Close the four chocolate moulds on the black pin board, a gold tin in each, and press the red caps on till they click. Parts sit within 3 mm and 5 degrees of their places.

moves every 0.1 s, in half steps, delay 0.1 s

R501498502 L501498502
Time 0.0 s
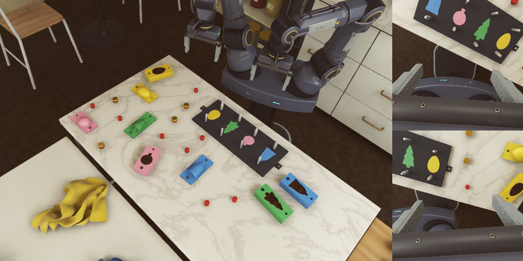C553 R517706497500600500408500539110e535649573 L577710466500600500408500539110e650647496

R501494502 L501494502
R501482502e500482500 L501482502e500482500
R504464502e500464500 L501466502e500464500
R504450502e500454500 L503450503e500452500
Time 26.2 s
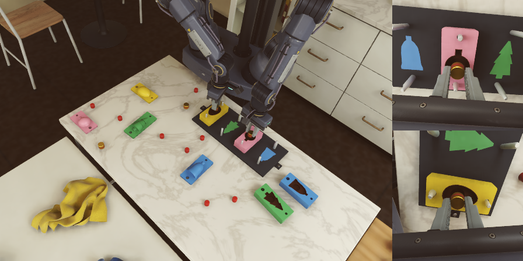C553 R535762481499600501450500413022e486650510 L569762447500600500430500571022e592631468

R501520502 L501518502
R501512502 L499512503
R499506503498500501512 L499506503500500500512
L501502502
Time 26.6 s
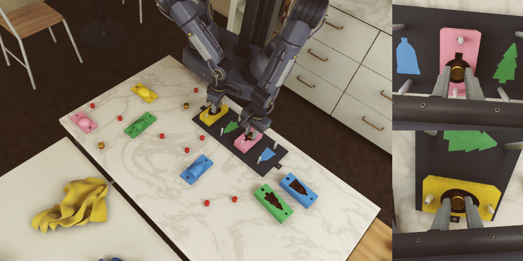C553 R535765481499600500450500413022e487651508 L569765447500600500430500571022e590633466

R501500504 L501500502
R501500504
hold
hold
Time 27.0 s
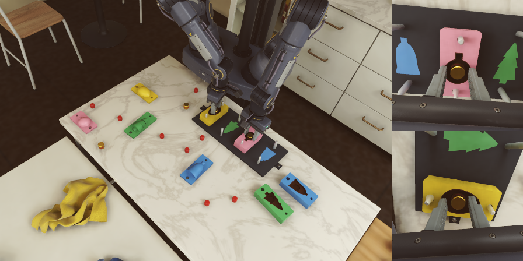C553 R535765481499600500450499413034e487651508 L569765447500600500430500571034e589633466

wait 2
R499488503 L501488502
R499474503500500500540 L503474501500498500540
R491458505500500500540e475486526 L506460494500492500540
R478452510500500500540e467480537 L515454482500482500540
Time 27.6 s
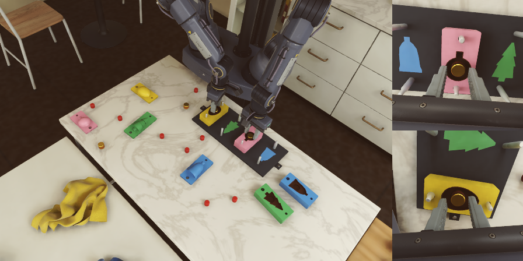C553 R535760481499600500450499413036e486649511 L570761446500600500428500570042e593631469

R450464520500504500540 L529466458500466500536
R426484531500506500500 L545484437500450500500
R402496539500508500500 L561496416500434500500
R388500544500508500500 L568498406500426500500
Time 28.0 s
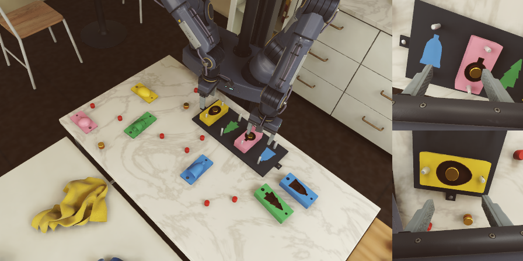C553 R521756486499600500447499415076e476644522 L579756434499600500409499542078e599631469

R379500548500508500500 L572500400499422498500
R379500548500510500500 L574500399499422498500
R379500548500510500500 L573498402497422499500
R382500549500510500500 L572498404498424501500
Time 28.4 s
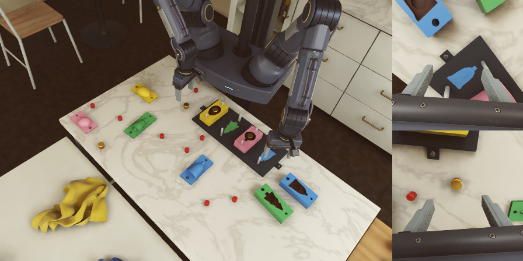C553 R496756496500600500442500419076e465641541 L594757413500600500401500487078e599636461

R382498549500508500500e471496585 L566498411498430501500
R385498547501508502500e476500576 L558498420500438500500
R390498544501508502500 L547498434499448498500
R402500539501508502500 L537500449497460499500
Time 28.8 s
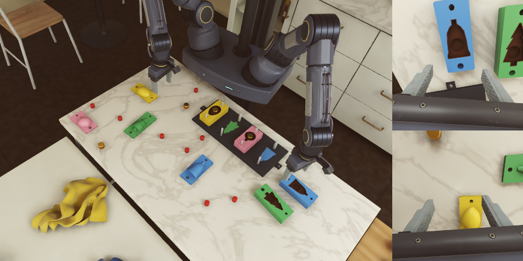C553 R472756505500600500437500422076e460640558 L606756396500600501417500445078e598643452

R418500533500506500500 L526506467498474501500
R435504527500506500500 L518512479500484500500
R455514518 L507516491500492500500
R474524511501502502500 L501514497
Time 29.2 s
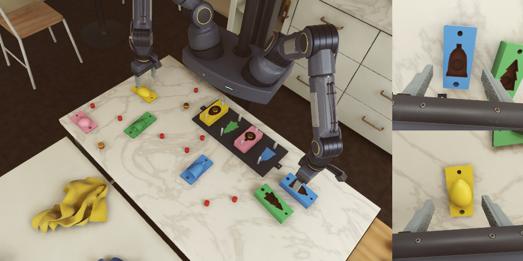C553 R458757510500600500434500425076e459641564 L610759390500600500425500434078e598648447

R487524507
R495516504
R499508503
hold
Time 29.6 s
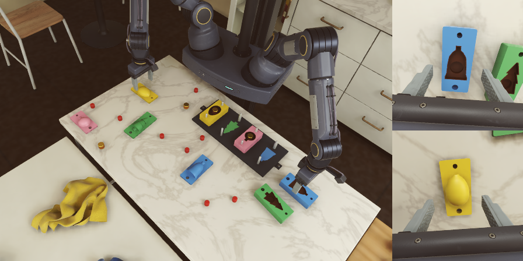C553 R456761511499600500434500425076e457643562 L610760390500600500425500433078e598648447

hold
hold
R503514501 L501514504500498500500
R503532501 L503530503
R503548501 L503546503
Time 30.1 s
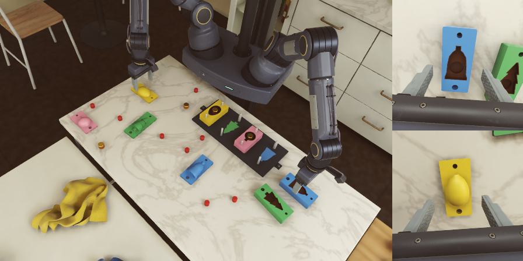C553 R456763511499600500434500425076e455645560 L610762390500600500426500433078e598650446

R501552502499502498500 L501548502
R501546502 L501544502
R501534502500500500460 L501532502498500501460
R501518502501500502460 L501516502498500501460
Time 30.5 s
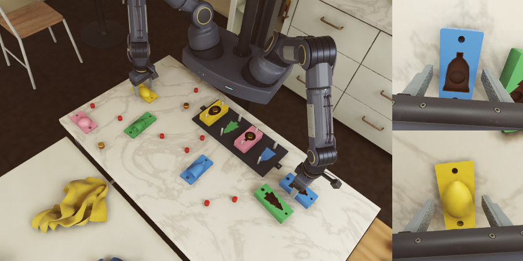C553 R456773511500600500433500426076e451650554 L610771390500600500426500433078e598655442

R501506502500500500460 L501506502500500500460
R501502502500500500460
R501500502500500500460 L501500502500500500460
R501500502498500501490 L501498502500500500490
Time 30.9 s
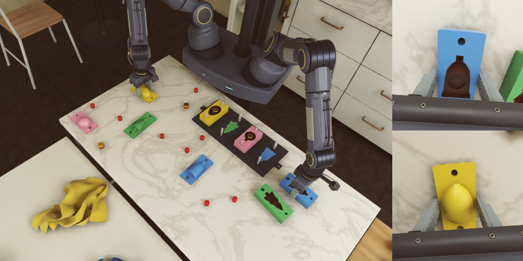C553 R456775511500600501433500426057e450651554 L610773390500600500426500433058e598656441

R501500502498500501490 L501498502500500500490
R501500502500500500490 L501498502500500500490
hold
hold
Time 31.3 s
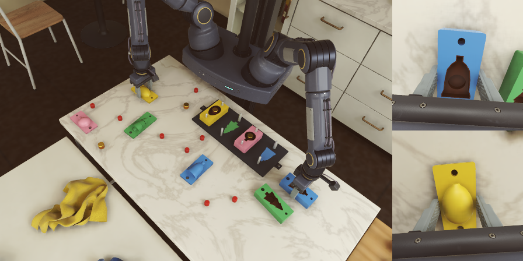C553 R456775511500600500433500426057e450651554 L610773390500600500426500433058e598656441

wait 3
R504488499498502501500 L499486504
R511472496498506501500 L498470507500504500500
R532440489500520500500 L493440515498516501500
R559418481500534500500 L483418529498530501500
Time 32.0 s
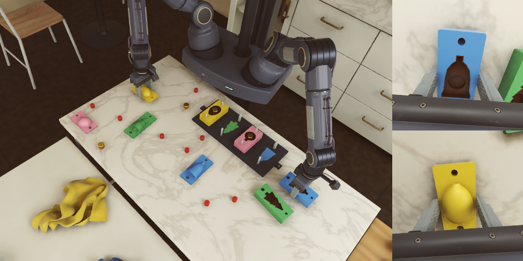C553 R458771510500600500431500428057e454646555 L610769391500600500424500435058e599651445

R589418468500552500500 L471416549500552500500
R612432458499566498500e551462475 L459430564502572499500
R625460451499574498500e544478446 L452458574500584500500
R629484450499576498500e544490422 L450482580500588500500
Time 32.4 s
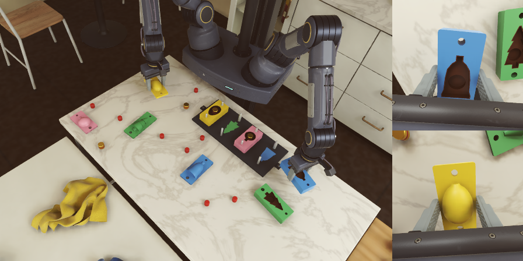C553 R477756502500600500408500461057e465638551 L603754401500600500405500470058e601638458

R627498452500576500500e551496412 L451496581502588499500
R631500451500578500500 L449498582502590499500
R627500452499576498500 L454496574500582500500
R625498453499576498500 L458496566500572500500
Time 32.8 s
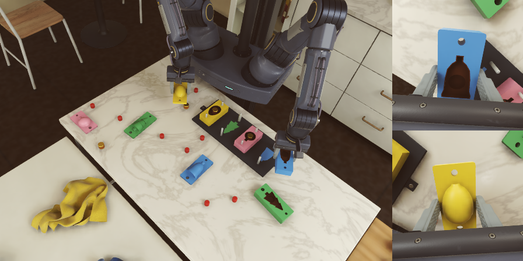C553 R504755492499600500401499514057e478637532 L593754417500600500405500533058e604633466

R618498456499572498500 L465496555500560500500
R603498461498562501500 L475498543501544502500
R583498470497550499500 L485500529501530502500
R564498477499538498500 L490502519500518500500
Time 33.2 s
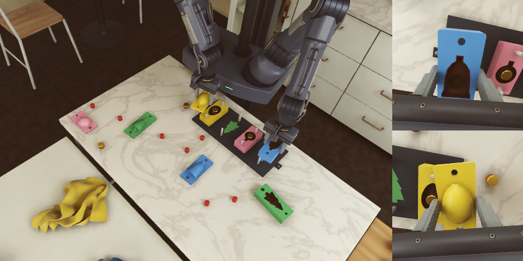C553 R527755483499600500419499558057e495637520 L586753428499600500425500567058e606631470

R540500486499526498500 L494504508
R523504492500514500500 L498506505
R508506499498506501500
R503508501
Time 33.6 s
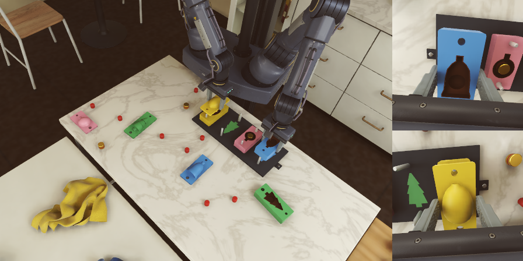C553 R535756480500600500429500570057e500638518 L586755429500600500429500571058e605631469

hold
L499498503
hold
hold
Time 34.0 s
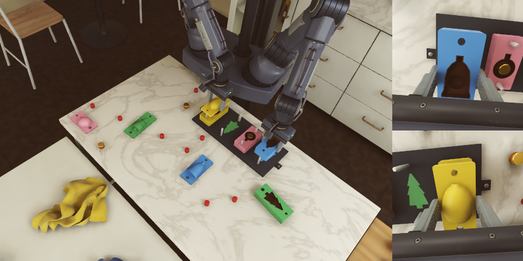C553 R535757480500600500429500571057e500638517 L586755429500600500429500570058e605631469

R497506503 L499504503
R495516504 L497512503
R497522503 L497520503
R499522503 L499522503500502500500
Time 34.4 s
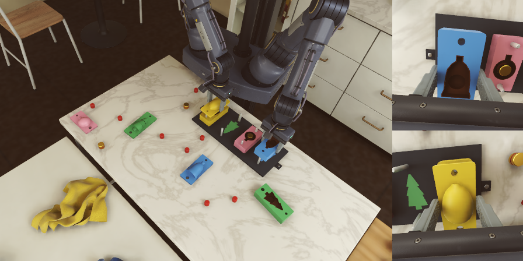C553 R534759480500600500429500571057e501639515 L585757429500600500429500570058e604633466

R501520502 L501528502
R499520503 L501536502
R499516503499500498500 L499540503
R499512503499500498513 L499538503
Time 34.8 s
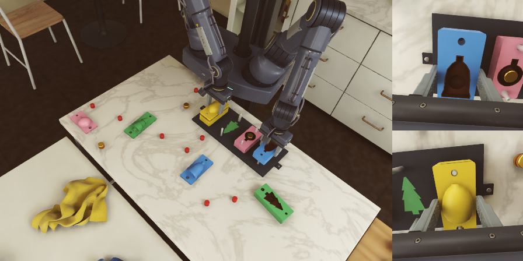C553 R534764480500600500429500571057e502642513 L585764429500600500429500571058e601636460

L499526503
L501516502500500500512
L501508502
hold
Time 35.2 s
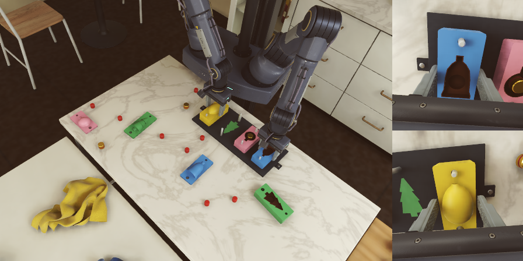C553 R534765480501600500429501571070e502642512 L585770429500600500429500571060e599639456

L499498503
hold
hold
R501488504 L499488503
R499474503500500500506 L499474503
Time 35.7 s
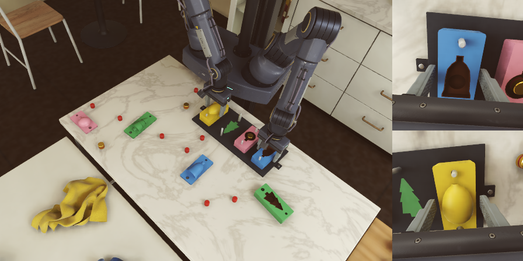C553 R534764480501600500429500571070e502642513 L585770429500600500430500571070e599639457

R494452502500498500500e474482528 L499446504
R484440502500496500500e465478538 L498426507499500498472
R461450499500488500500e455484535 L486424514
R437474497500480500500e446496528 L469442526
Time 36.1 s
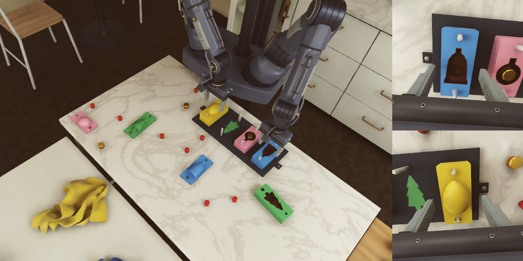C553 R531754480500600500427501568076e496637520 L584757430500600500430500571069e603632467

R406492491500468500500 L445468543
R384498491500462500500 L423488559
R373500490500458500500 L409496571
R371498489500456500500 L401498580
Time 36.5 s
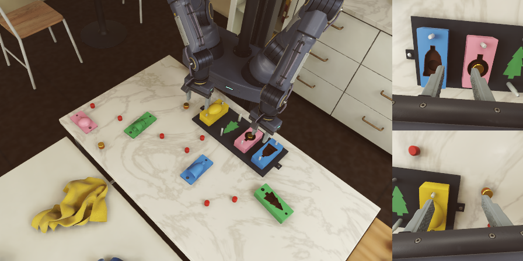C553 R509753477501600500412501548076e481639526 L570753440501600500430501571042e599629472

R368498488501454502500 L398498583
R371498489501456502500 L398500583
R371500489498456501500 L397500581
R366500488498456501500 L396500584
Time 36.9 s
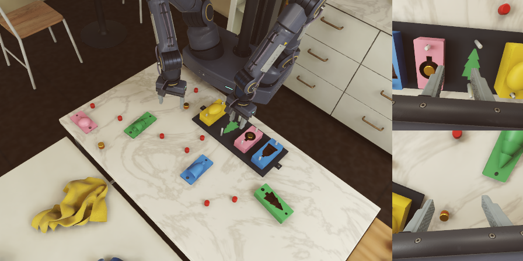C553 R482753474501600500402501517076e467644533 L549753457501600500430501571042e586628476

R369500490501456502500 L397498581
R368498488501454502500 L397498581
R374498488500456500500e447544517 L401498580
R372498486498456501500 L403500579
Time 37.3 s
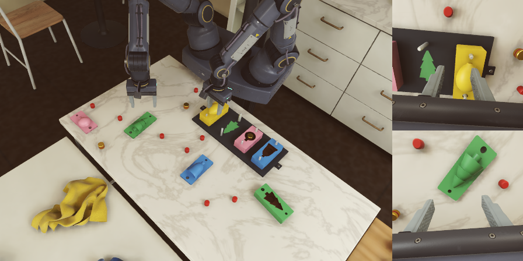C553 R454753472501600501401501486076e455652537 L527753474501600500430501571042e570629482

R373500488498456501500 L409500573
R370500487501456502500 L415500566
R374498486501456502500 L432506554
R374498486499456503500 L446516545
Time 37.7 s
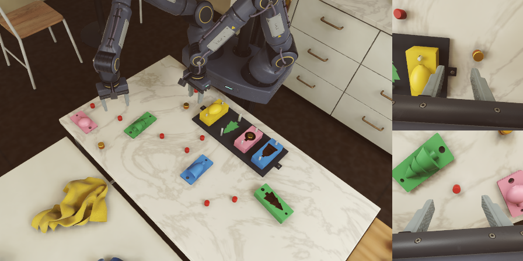C553 R427753469501600501410501456076e447663537 L510754487501600500430501571042e557633489

R381498489498458501500 L466530529501500502500
R392500490498462501500 L479538518
R414506491501470502500 L493532509
R433514492501476502500 L499518504
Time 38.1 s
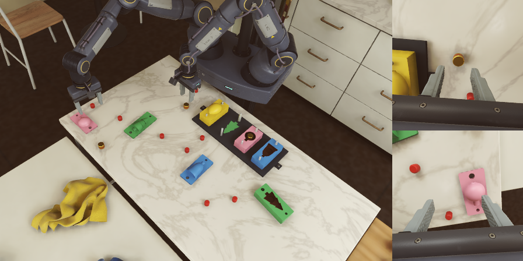C553 R404754467501600501425501434076e443676532 L504760492501600500430501571042e549637491

R457524492499482503500 L503506501
R473534495499488503500
R487532498
R496518499
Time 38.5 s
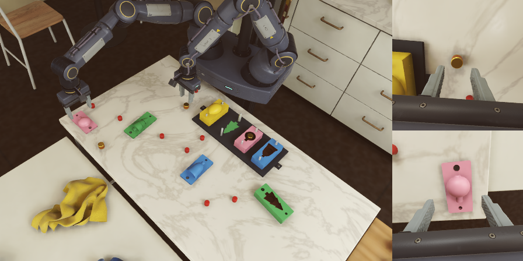C553 R397760466501600501431501427076e442685528 L504761492500600500430500571042e548638491

R502506499
hold
hold
R503498501
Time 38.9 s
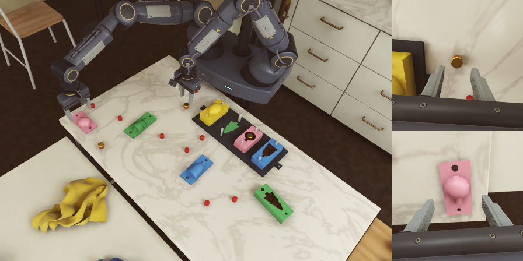C553 R397762466500600501431500427076e442686528 L504761492500600500430500571042e548638491

hold
hold
R504496501
R506496500 L504500499
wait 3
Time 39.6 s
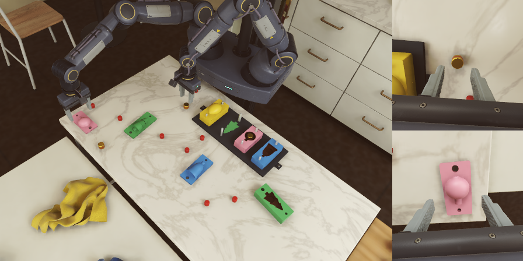C553 R397761466500600500431500427076e442685528 L504761492500600500430500571042e548638491

L503510501
L503522501
L504534499
L502538499
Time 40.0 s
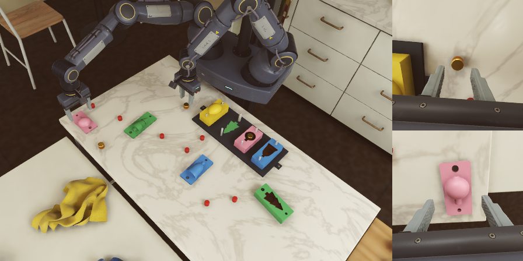C553 R397761466500600500431500427076e442685528 L504766492500600500430500571042e545640491

L502534499
L502524499500498500460
L502514499501498502460
L503506501501500502460
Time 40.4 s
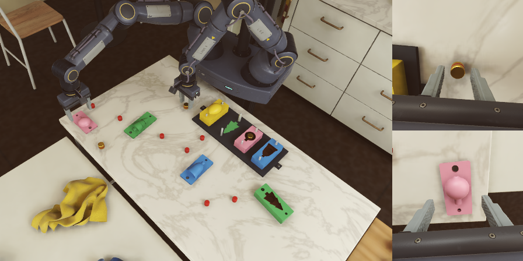C553 R397761466500600500431500427076e442685528 L504771491500600500429500570042e541644491

hold
L503498501500500500467
hold
hold
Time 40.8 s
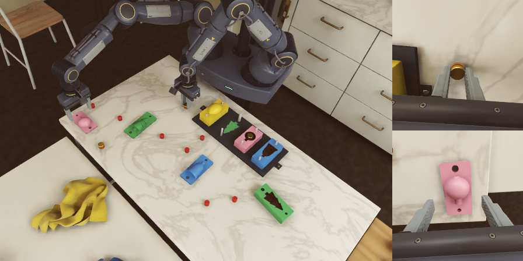C553 R397761466500600500431500427076e442685528 L504772492500600500429500570022e541644491

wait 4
L503488501
L504472501
L508444497
L516422490
